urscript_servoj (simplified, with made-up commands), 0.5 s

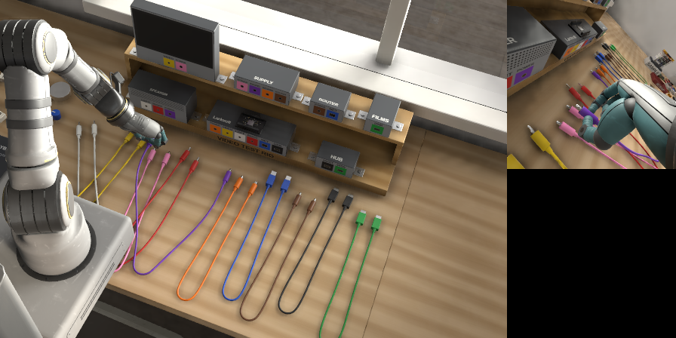R joints -29 35 -14 122 -49 41 150, 410 -13 840, 9 0 -100, 3 -100 0, 1, tips 15 29 90, 16 46 92, 5 38 53. Torso joints 579. Base. Camera -400 -547 2160, 53 19 -83, 39 -92 4
servoj([-0.5077, 0.6134, -0.2359, 2.1355, -0.8473, 0.7091, 2.6150])
rq_move(253)
set_thumb([0.015, 0.029, 0.090])
set_index([0.016, 0.046, 0.092])
set_middle([0.005, 0.038, 0.053])
set_torso([0.579])
set_base([0.000, 0.000, 0.0000])

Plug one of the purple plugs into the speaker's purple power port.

servoj([-0.5029, 0.6372, -0.2327, 2.1133, -0.8421, 0.7048, 2.6123])
rq_move(255)
set_thumb([0.017, 0.047, 0.079])
set_index([0.020, 0.029, 0.079])
set_base([0.000, 0.000, 0.0001])
